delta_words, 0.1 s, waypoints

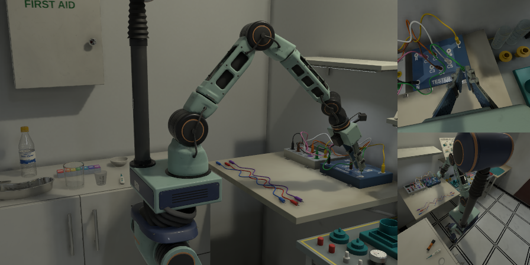R 590 463 1469, 50 84 23, 41 0 -91, 10. Base. Camera 555, 0 23 97, 100 0 0

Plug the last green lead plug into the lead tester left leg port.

R left 1 down 9 tipnear 1 tipleft 1 close 5 B500500500
